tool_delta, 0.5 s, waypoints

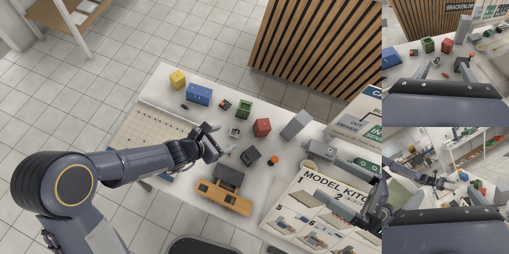R 304 505 113, -72 27 64, 70 31 65, 110. L 114 717 296, 73 52 45, 55 -4 -84, 74. Base. Camera 1687, 0 91 42, 100 0 0

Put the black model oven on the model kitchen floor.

R500501499500500500500 L485572558503491503500 B500500500
